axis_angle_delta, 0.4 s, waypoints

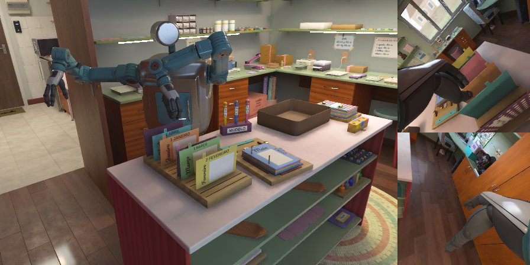R 432 -477 1049, 0 0 -100, 100 0 0, 96, tips 15 -12 123, 21 106 124, 4 106 125. L 494 91 1008, 7 8 -99, -69 -72 -11, 18, tips 15 -31 124, 21 -63 125, 4 -63 125. Base. Camera 1562 395 1385, -91 -17 -38, -17 99 -3

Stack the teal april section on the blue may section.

right position: 0.0 0.0 0.0
left position: 0.3 -0.9 -7.2; rotation: 0.19 -0.21 0.96 2.7; gripper: 1.8; thumb: 0.0 0.0 0.0; middle: 0.0 0.0 0.0
base: 0.0 0.0 0.0
